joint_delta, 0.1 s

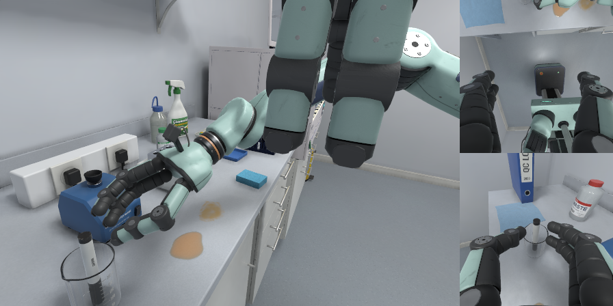R joints -5 62 20 70 39 27 -16, 801 185 1043, 37 83 -42, 91 -41 0, 39, tips 0 -31 177, 15 30 178, -15 30 178. L joints -19 16 1 80 -55 110 76, 536 189 1265, 0 0 -100, 0 -100 0, 152, tips 0 92 177, 15 -91 178, -15 -91 178. Torso joints 528. Camera 530 399 1290, 36 -85 -38, -91 -41 5

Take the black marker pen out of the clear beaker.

R478531489458495503513495t500502500i500498500m500498500
